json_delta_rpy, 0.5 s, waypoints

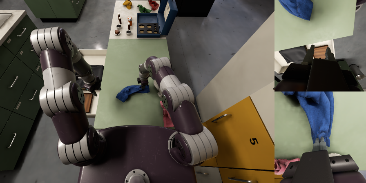R 541 -47 178, 0 0 -100, 98 21 0, 4. L 423 272 303, 1 0 -100, -91 41 -1, 40. Base. Head 0 60. Camera 11 1 1024, 50 0 -87, 0 -100 0

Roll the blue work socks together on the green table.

{"right": {"position": {"x": 0.1, "y": -6.0, "z": -25.6}, "rotation": {"roll": -0.1, "pitch": -0.2, "yaw": -3.6}, "grip": 0.16}, "left": {"position": {"x": -0.1, "y": 0.1, "z": 0.0}}, "base": {"forward": -0.2, "left": 0.0, "turn_left": 0.0}}
